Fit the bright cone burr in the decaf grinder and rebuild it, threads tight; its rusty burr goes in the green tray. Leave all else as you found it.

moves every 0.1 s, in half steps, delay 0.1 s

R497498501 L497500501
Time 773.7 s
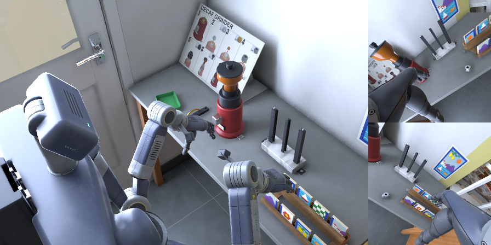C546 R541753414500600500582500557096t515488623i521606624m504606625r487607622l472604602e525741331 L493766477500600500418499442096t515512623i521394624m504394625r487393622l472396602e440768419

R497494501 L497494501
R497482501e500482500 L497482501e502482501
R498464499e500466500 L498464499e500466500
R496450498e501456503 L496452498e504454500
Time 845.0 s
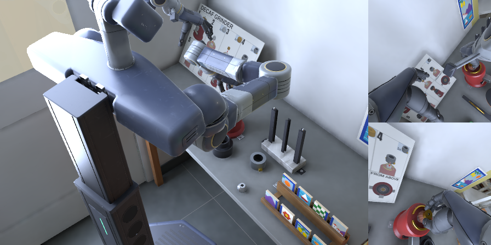C546 R523757532500600500599500513019t515530624i524563625m506564625r490540566l479540559e551696474 L494723570500600500404500473096t515512623i521394624m504394625r487393622l472396602e405717558

R500498497499416502500t501513497i498491498m500493498e550472448
R499498494500394500500m500493498r500500497l501500498
R499500494500388500500t501514496r500500497l501501498e563466412
R498500496500388500500i499492497m500493497l501501498
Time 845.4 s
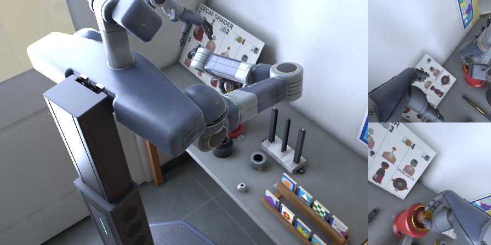C546 R523757532500600500574500567017t516531624i523562626m506564625r490540562l479540556e563690460 L494723570500600500404500473096t515512623i521394624m504394625r487393622l472396602e406717558

R498500496499390502500r500500497l500500498e545470413
R500500497500406503500l500500498
R498500496502426501500r500501497l500500498e513458462
R498500496502436501500
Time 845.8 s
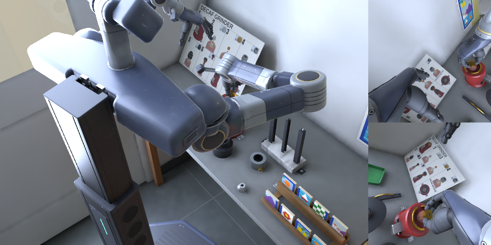C546 R523757532500600499508501600017t515531624i524562625m506563625r490540559l479540553e569682446 L494723570500600500404500473096t515512623i521394624m504394625r487393622l472396602e405717558

R498500499499438502500l500501498
R498500499499442502500r500501499
R498500499502442501500
R498500499502442501500e505546494
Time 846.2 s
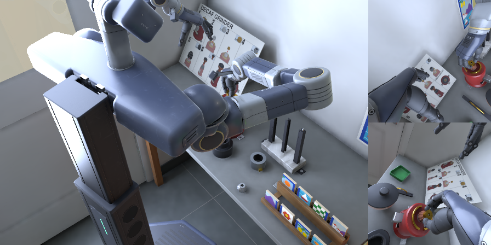C546 R523757532500600499459501591017t515531624i524562625m506563625r490541557l478541551e570683443 L494723570500600500404500473096t515512623i521394624m504394625r487393622l472396602e405717558

R498500499500436500500r499501499
R498500499500426500500
R498500499502418501500e484556536
R498500499500408500500
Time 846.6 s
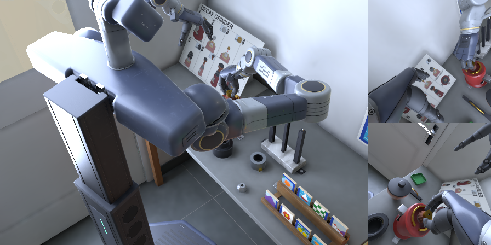C546 R523757532500600499418500558017t516530624i524562625m506563625r490542556l478541551e569694446 L494723570500600500404500473096t515512623i521394624m504394625r487393622l472396602e405717558

R497500497498396499500e459522585
R497500497500390500500
R496500499500388500500e434492606
R496500499498386499500
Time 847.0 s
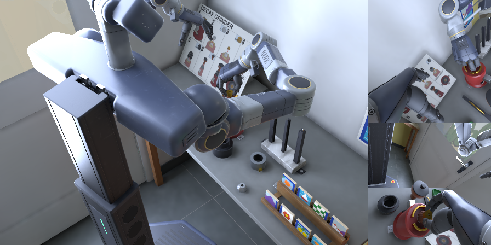C546 R524757532500600500400500493017t516530624i524561625m506562625r490542556l478541551e559696465 L494723570500600500404500473096t515512623i521394624m504394625r487393622l472396602e405717558

R497500497500390497500t499513497i499494499m500496499r500501499
R497498497498422499500t499505499i500498500m500498500r500501500
R497498497498464499500t499500500i500501500m500501500r500499500
R497500497500500497500t499499500i500502500m500502500r500499500e492494509
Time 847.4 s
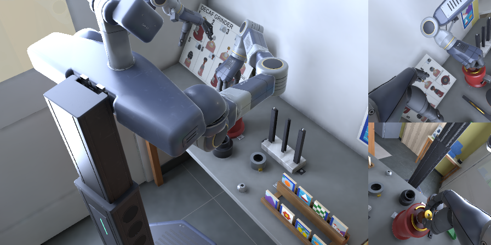C546 R523757532499600500426499433019t517528625i524562626m506562625r490542556l478541551e547695478 L494723570500600500404500473096t515512623i521394624m504394625r487393622l472396602e406717558

R498500496500524497500t499498500i500503500m500504500
R501498496500554497500t499497500i500504500m500505500
R501498496501582498500e560512435
R503500497500598500500t500498499
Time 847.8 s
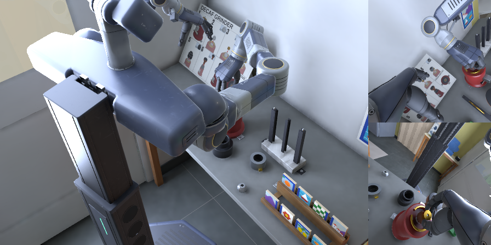C546 R523757532501600500410500456026t516525625i524566625m506567625r490542556l478541551e555696470 L494723570500600500404500473096t515512623i521394624m504394625r487393622l472396602e405717558

R503498497500602500500t500500499e563508407
R501498496503604500500i500502500m500501500r500500503l500499502
R501498496503604500500r500499504l500498505e547490410
R500498497502598501500r500499507l500499504
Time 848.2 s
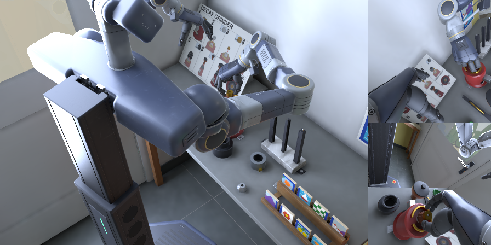C546 R523757532501600499405501530028t516525624i524568625m506568625r490542558l478541552e567696451 L494723570500600500404500473096t515512623i521394624m504394625r487393622l472396602e405717558

R501498498500592500500t499500501i500501500e524448448
R498498499500582500500r500500504l501500502e514424473
R500498497503566500500m500501500
R500500497503554500500r500500502l500500502e493422505
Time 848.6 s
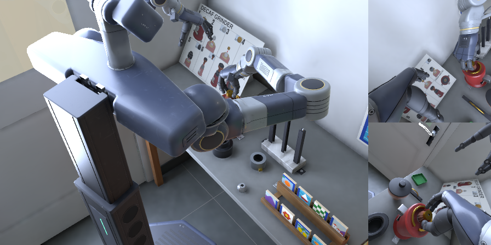C546 R523757532500600499442501582029t515524625i524569625m506569625r490541564l478540556e570682444 L494723570500600500404500473096t515512623i521394624m504394625r487393622l472396602e405716558

R500500497500550500500l500500502
R498498499500548500500e480436525
R497498497500548500500e490480515
R495500496499550502500l500500501e505528504
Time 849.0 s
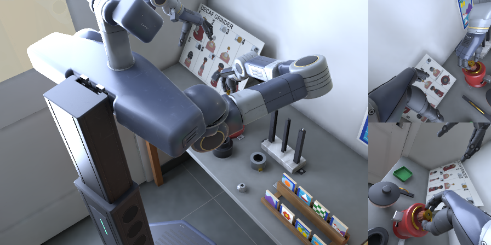C546 R523757532500600499480501598030t515524625i524569625m506570625r490541566l478540558e567670447 L494723570500600500404500473096t515512623i521394624m504394625r487393622l472396602e406717558

R497498497502552501500e511560499
R501498498501558498500e508576506
R503498500501576498500l501499501
R500498500500592500500
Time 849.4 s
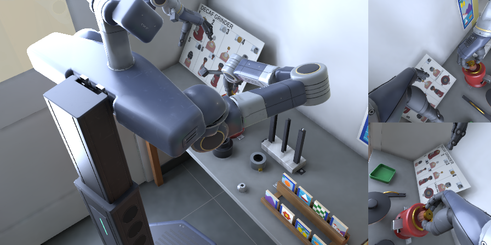C546 R523757531499600499518501598030t515524625i524569625m506570625r490541566l478540559e568684450 L494723570500600500404500473096t515512623i521394624m504394625r487393622l472396602e405716558

R497498500500600500500e463532578
R497500500500602500500t500507500i500495500m500496501
R498500499498602499500e445526584
R500500497498590499500t500506500i500494500m500495500
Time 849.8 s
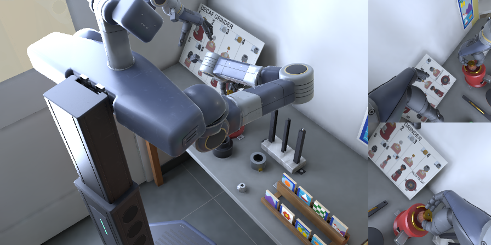C546 R523757532498600501580501561024t515528625i524567626m506568626r490541566l479539560e559691466 L494723570500600500404500473096t515512623i521394624m504394625r487393622l472396602e406717558

R498500496498552499500t500501500i500494500m500494500
R499500494498518499500i500494500m500499500
R499500494t501507498i499498499m500497498l500500499
Rt501514496i498497498m500494497r500500497l500500498
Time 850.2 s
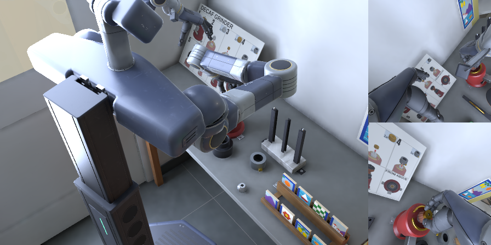C546 R523757532499600501595500531019t515530625i525562626m506565626r490541566l479539560e555693471 L494723570500600500404500473096t515512623i521394624m504394625r487393622l472396602e406717558

R498500496498484499500t502519494i498494497m499492496l501500497
R500500497498444499500t501517495i498492498r500500497e534480461
R501500496499406502500t501515495i499492498m500491497r500500497l501501497
R502498494500392500500e559470411
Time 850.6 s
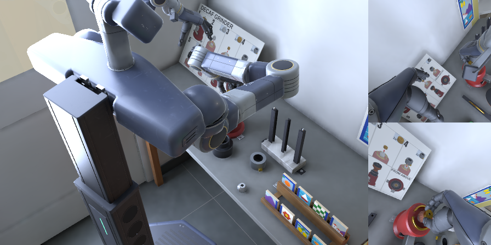C546 R523757532499600499577501564017t516532624i524562625m506565625r490540562l479539556e561690464 L494723570500600500404500473096t515512623i521394624m504394625r487393622l472396602e406717558

R501500496500390500500m500492497r500500497l500500498
R500500497500394500500t500515495r500500497l500500498e537468419
R500500497500402503500e523452439
R500500497500418503500t499515495r500501497l500501498
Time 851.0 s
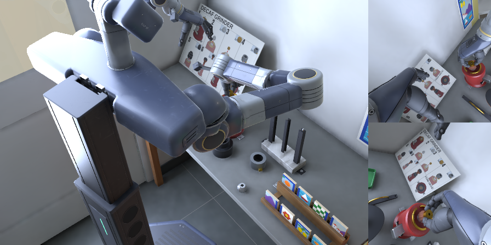C546 R523757531500600499518501598016t516532624i524562625m506565625r490540559l479539554e569681448 L494723570500600500404500473096t515512623i521394624m504394625r487393622l472396602e405717558

R500500500502434501500e505468478
R500500500502442501500
R500498500502444501500r500501499l500501499
R500498500500442500500e511570486
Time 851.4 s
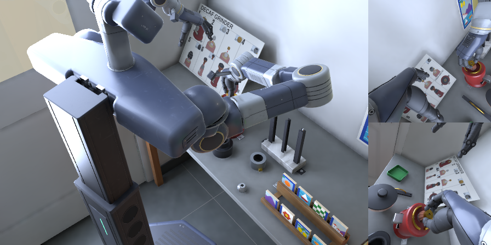C546 R523757531500600499469501595016t515532624i524561625m506564625r490541557l479540552e570679444 L494723570500600500404500473096t515512623i521394624m504394625r487393622l472396602e406717558

R500500500500438500500
R499500502502434501500t499516495r499501499l500501499
R499500502502426501500
R499500502499412502500
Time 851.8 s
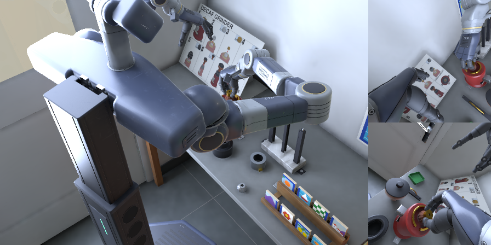C546 R523757531501600500429501570016t515531624i524561625m506564625r490542556l478542551e569695444 L494723570500600500404500473096t515512623i521394624m504394625r487393622l472396602e406717558

R499500502497400500500e463528581
R496500502500392500500
R496500502500390500500e441494604
R494500501500388500500
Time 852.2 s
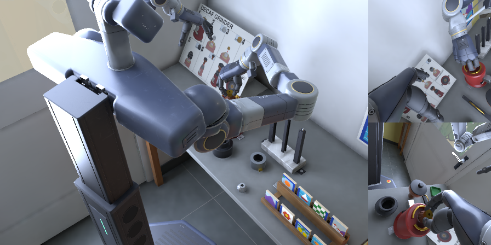C546 R524757531500600500400500503016t516531624i524561625m506564625r490543556l478542551e560698462 L494723570500600500404500473096t515512623i521394624m504394625r487393622l472396602e406717558

R494498501498404499500t499510498i499496499m500496499
R493498499497444500500t500502500i500499500m500499500e452488556
R493500499497482500500t500499500i500501500m500501500
R494498498500512500500t499498500i500502500m500503500
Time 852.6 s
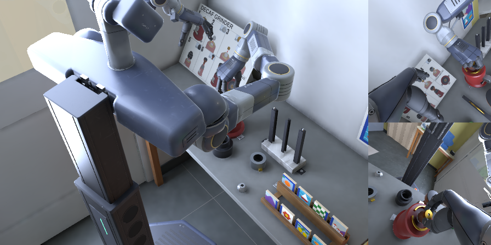C546 R524757532500600500414500450019t517529625i524562626m506564625r490543556l478542551e551696474 L494723570500600500404500473096t515512623i521394624m504394625r487393622l472396602e405716558

R495500496500538500500t499498499i500504500m500505500
R499500494498572499500t499497499i500506500m500505500r500499502l500499501e548512441
R501498496498598499500t499497499m500502500r501497503
R501498496500608500500i499503500r500499506l501498505e558508406
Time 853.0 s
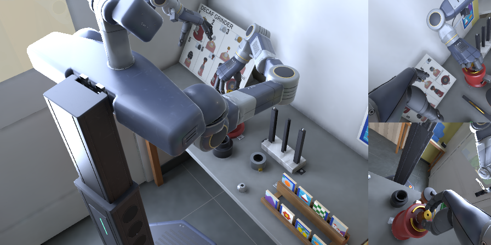C546 R523757532501600499401501486028t516525624i524568626m506569625r490542557l478542551e561698462 L494724570500600500404500473096t515512623i521394624m504394625r487393622l472396602e405717558

R501498496503608500500t499500500m501500500r500499504l501499503
R501498496503606500500l501499506e540484416
R497498497502598501500r500501504e530448437
R498498499502582501500r500501504l500499504
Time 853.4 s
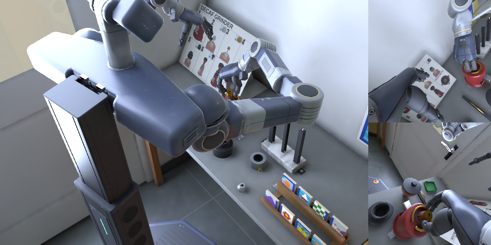C546 R523757532500600499426501567030t515524624i523569626m507569625r490540562l479540558e569693445 L494723570500600500404500473096t515512623i521394624m504394625r487393622l472396602e405717558

R500500497500566500500r500500502
R500500497500560500500r500500501e499432502
R500498497500558500500r500499501
R497498497500554500500e491454514
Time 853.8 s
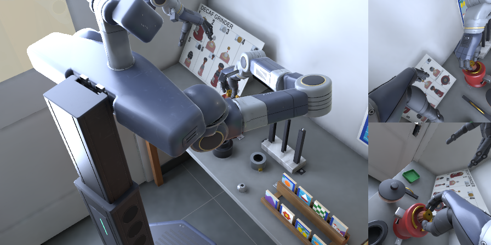C546 R523757532500600499460501592030t515524624i523569626m507569625r490541565l478539559e569678444 L494723570500600500404500473096t515512623i521394624m504394625r487393622l472396602e405717558

R495500496502554501500e498508509
R497500497502554501500e506550499
R500498500500566500500e501584508 Le502500501
R503500500500586500500
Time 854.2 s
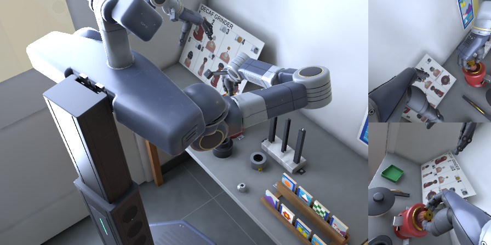C546 R523757531499600499499501600030t515524624i523569626m507569625r490540566l478539560e570686445 L494724570500600500404500473096t515512623i521394624m504394625r487393622l472396602e405717558

R502496501501600498500
R500496500501606498500
R498498499498608499500t500505500i500494500m500496500e446532592
R498500499498610499500
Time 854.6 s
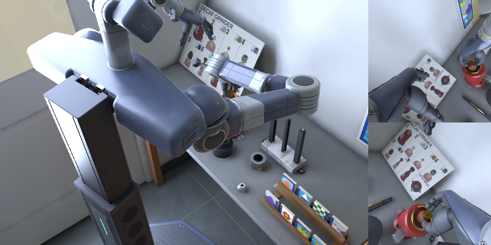C546 R523757532498600500574501567028t515525624i524568626m507568625r490540566l478539560e562696461 L494723570500600500404500473096t515512623i521394624m504394625r487393622l472396602e405716558

R497500497498588499500t500505500i500494500m500496500e444520573
R497500495498546499500t500504500i500494500m500496500
R499500494t500504500i500499500m499500500
Rt500501499i500497499m499499499
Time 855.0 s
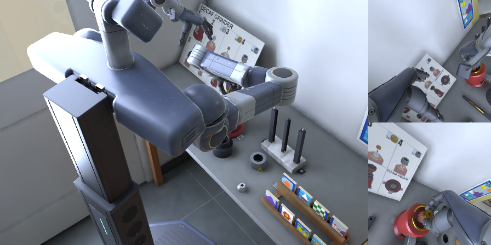C546 R523757532499600501595500532019t515530625i524563626m507566626r490540566l478539560e555699470 L494724570500600500404500473096t515512623i521394624m504394625r487393622l472396602e405717558

Rt501507498i499495498m500496498r500500499l501500499
R501500496498478499500t501512496i498491497m500493497r500500497l501500497
R500500497498436499500t501514496i498490497m500492498
R501498496500402500500r500500497l501500497e556476424
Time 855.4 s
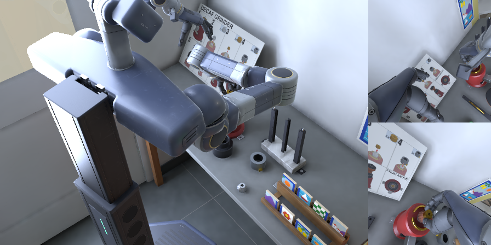C546 R523757532500600500590500543017t516531624i524562625m506565625r490540564l479539558e558698466 L494723570500600500404500473096t515512623i521394624m504394625r487393622l472396602e405717558

R501498496500390500500r500500497l501501497e561466408
R501500496500392500500t500514496
R498500496499400502500r500500497l500500498e536472424
R498500496499408502500l500500498e524452445
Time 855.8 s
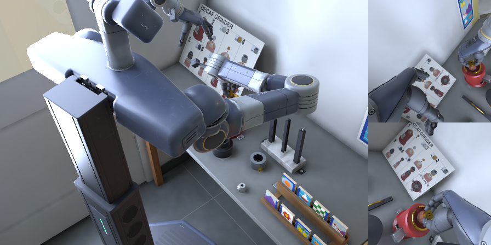C546 R523757532500600499533501594017t516531624i524561625m506564625r490540560l479540554e568691448 L494723570500600500404500473096t515512623i521394624m504394625r487393622l472396602e405717558

R500500497502420501500t499514496r500501497l500500498
R500500497502432501500
R501500498502438501500
R501500498500438503500i499493498r500501499l500501499
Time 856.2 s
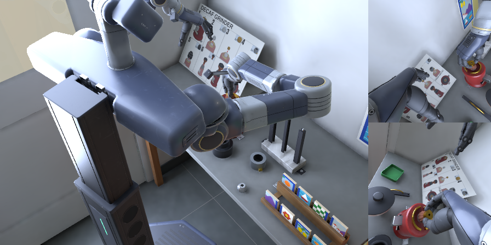C546 R523757531501600499477501597016t515531624i524561625m506564625r490541557l479540552e570685442 L494723570500600500404500473096t515512623i521394624m504394625r487393622l472396602e405716558

R501500498500436500500e499534502
R500500500500434500500e494540513
R500500500500432500500r499501499l500501499
R500500500502420501500e483548537
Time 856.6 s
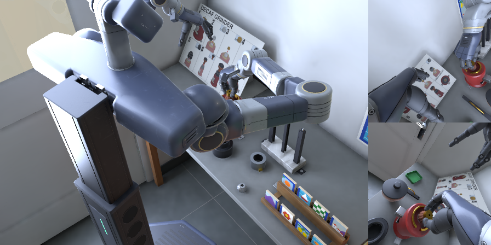C546 R523757531500600499434501576017t515531624i524561625m506564625r490541557l479541551e570693444 L494723570500600500404500473096t515512623i521394624m504394625r487393622l472396602e405717558

R500500500500408500500
R497500500500398500500
R497502500500390500500e448508599
R497500500498388499500
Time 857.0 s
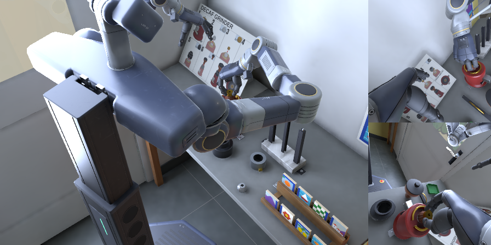C546 R524757531500600500400500505016t516531624i524561625m506564625r490542556l478542551e562698459 L494723570500600500404500473096t515512623i521394624m504394625r487393622l472396602e405716558

R497500500498388499500t499513496i498494498m500495498r500501500e425480606
R494500501498418499500t499506498i499497499m500498499
R494500501498460499500t500499500i500501500m500501500r500499500
R496500499498496499500t499499500i500501500m500502500r500499500
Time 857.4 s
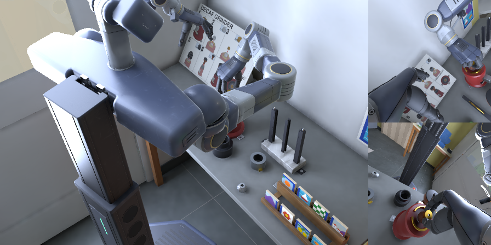C546 R524757532500600500414500450019t518529624i524562626m506563625r490542556l478542551e552696474 L494723570500600500404500473096t515512623i521394624m504394625r487393622l472396602e405717558

R497500497498520499500t498498500i500503500m500504500
R497500497500554500500t498497500i500503500m500505500
R498498496501586498500t498496500i500507500r500499502l500500502e558514426
R501498496501602498500i500505500r500499506l500499503e563506407
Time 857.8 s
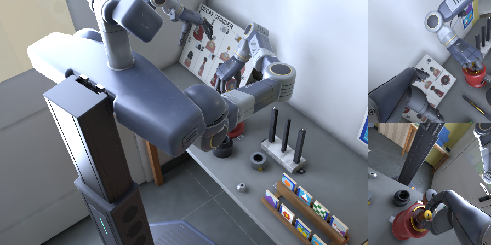C546 R523757532500600500403500475026t516525625i524565626m506568625r490541556l478541551e559698465 L494723570500600500404500473096t515512623i521394624m504394625r487393622l472396602e405717558

R502498494500608500500t499499500r500499505l501498506
R501498496500608500500l500499504e545496410
R500498497502604501500r500500502l500500503e536468424
R498498499502592501500r500500502l500500502e523444452
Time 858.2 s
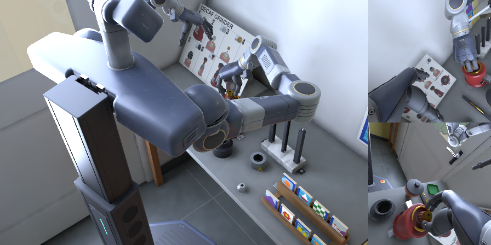C546 R523757532500600499420501560030t515524625i524569626m506569625r490540562l478540556e569695446 L494723570500600500404500473096t515512623i521394624m504394625r487393622l472396602e405717558

R500500497500574500500r500500502
R500500497501562498500r500500502l501500502e503430493
R500500497501558498500r500500502
R497498497500556500500r500500502l500500501
